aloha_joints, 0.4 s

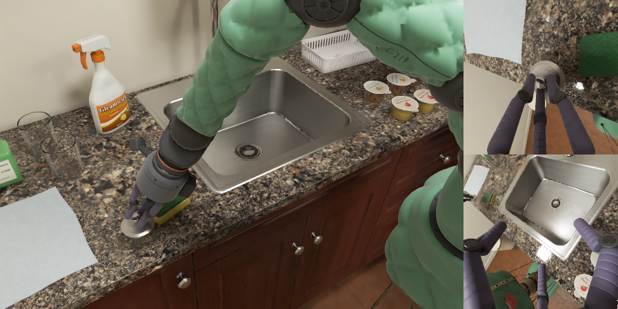R joints 5 4 23 109 48 31 73, 524 -96 1179, 38 63 -68, 86 -52 -1, 102. L joints 41 19 18 104 80 -24 83, 428 593 993, 22 46 -86, 60 -76 -25, 21. Torso joints 337. Camera -113 714 1615, 64 -40 -66, -53 -85 0
[0.712, 0.330, 0.310, 1.806, 1.398, -0.425, 1.441, 0.20, 0.079, 0.072, 0.398, 1.897, 0.843, 0.549, 1.280, 1.00, 0.337]

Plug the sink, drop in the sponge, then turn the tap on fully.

[0.479, 0.324, 0.355, 1.845, 1.425, -0.521, 1.495, 0.09, 0.078, 0.072, 0.398, 1.897, 0.843, 0.548, 1.281, 1.00, 0.337]
